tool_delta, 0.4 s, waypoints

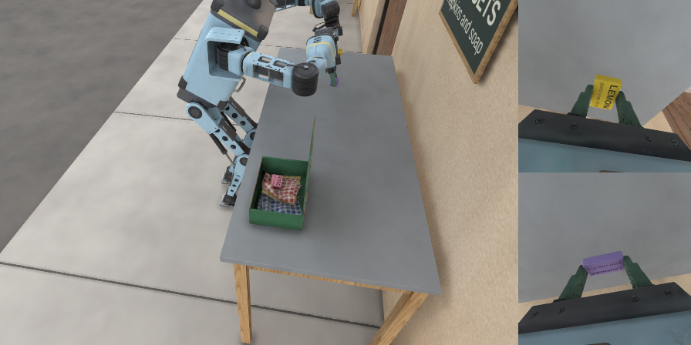R 345 826 1414, 33 94 -5, 16 0 99, 65. L 394 820 1695, 27 96 -4, 15 0 99, 41. Base. Camera 973, 0 71 70, 100 0 0

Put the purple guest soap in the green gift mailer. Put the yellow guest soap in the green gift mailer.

R500499500500500500498 L500499499500500500497 B454442497
